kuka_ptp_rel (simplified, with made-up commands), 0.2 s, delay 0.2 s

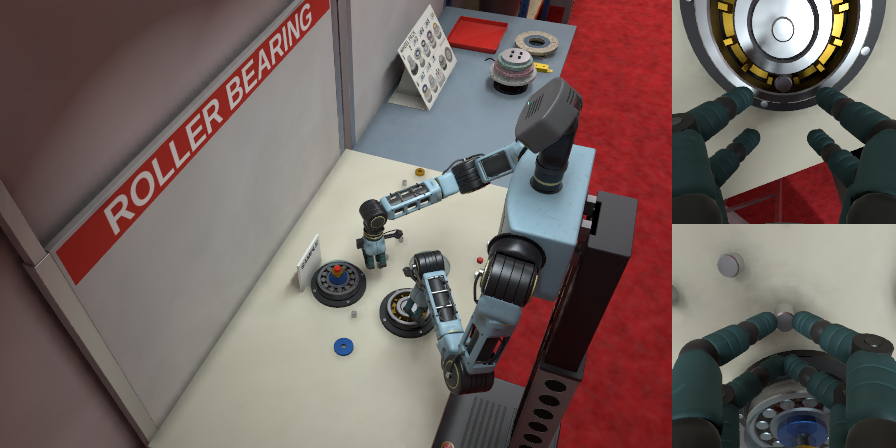R joints 41 13 -59 67 40 -83 -84, 490 -80 44, 0 0 -100, -60 80 0, 10, tips 18 -12 130, 19 14 130, -19 5 128, -19 -5 128. L joints 4 21 -52 117 16 -101 116, 281 64 73, 1 -1 -100, -51 -86 0, 44, tips 19 30 131, 19 -30 131, -19 -27 131, -19 27 131. Torso joints 882. Base. Camera 49 1047 1499, 31 -62 -72, -92 -40 -5

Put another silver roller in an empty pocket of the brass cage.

R: PTP_REL {A1 -1.60, A2 0.49, A3 1.54, A4 4.14, A5 -1.39, A6 -2.67, A7 9.14}
R: GRIP(0.0)
L: PTP_REL {A1 5.30, A2 -0.09, A3 2.77, A4 -4.22, A5 4.19, A6 0.09, A7 -5.29}
L: GRIP(43.9)
L: SET_thumb({thumb_x 0.0, thumb_y -1.1, thumb_z 0.0})
L: SET_middle({middle_x 0.0, middle_y -1.0, middle_z -0.1})
